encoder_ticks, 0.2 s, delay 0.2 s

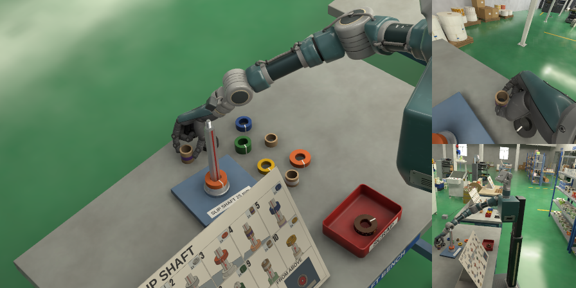R joints 61 27 -89 60 72 -21 45, 683 -33 31, -2 50 -86, 100 4 -1, 19, tips 15 23 124, 15 70 125, 7 43 74, -10 40 66, -21 39 60. Torso joints 754. Base. Camera -86 976 1396, 38 -57 -73, -87 -48 -8
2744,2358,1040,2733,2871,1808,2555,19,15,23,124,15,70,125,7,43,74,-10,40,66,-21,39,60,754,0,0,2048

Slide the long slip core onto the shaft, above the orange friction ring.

2744,2358,1040,2734,2868,1807,2558,1,16,38,121,17,54,122,7,43,71,-10,40,63,-20,39,57,754,0,0,2048
